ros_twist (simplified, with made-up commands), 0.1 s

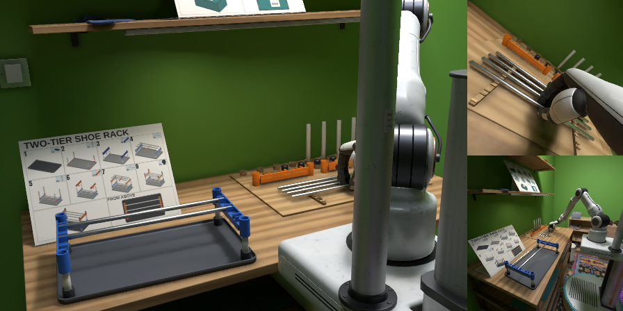R 641 -347 34, 18 -1 -98, 98 -2 18, 9, tips 22 52 178, 34 82 178, 9 83 177, -14 57 94, -30 56 85. Base. Camera -587 606 602, 88 -38 -29, -41 -91 -4

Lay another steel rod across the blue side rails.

twist: {linear: {x: 0.005, y: -0.002, z: 0.017}, angular: {x: 0.00, y: 0.00, z: 0.00}}
gripper: {position: 0.000}
thumb: {thumb_x: 0.010, thumb_y: 0.088, thumb_z: -0.041}
index: {index_x: -0.010, index_y: -0.041, index_z: -0.017}
middle: {middle_x: 0.000, middle_y: -0.039, middle_z: -0.020}
ring: {ring_x: 0.000, ring_y: -0.010, ring_z: -0.010}
little: {little_x: 0.010, little_y: 0.000, little_z: -0.010}
cmd_vel: {linear: {x: 0.000, y: 0.000}, angular: {z: 0.00}}
